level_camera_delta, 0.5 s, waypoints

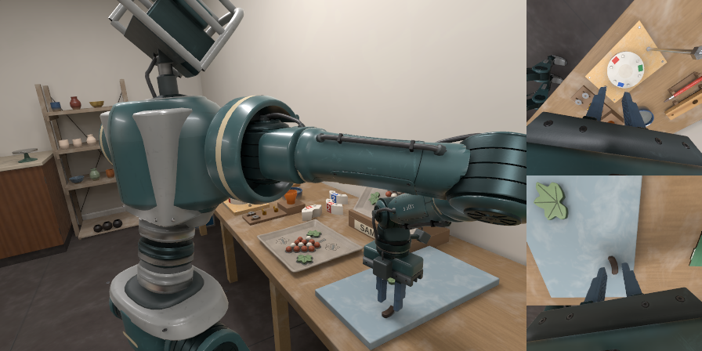R 241 470 581, -1 100 0, 60 1 -80, 28. L -160 306 1369, 1 100 0, 53 -1 85, 30. Base. Camera 528, -2 27 96, 100 8 0

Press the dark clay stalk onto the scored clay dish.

R500522501500503500494 B500500500
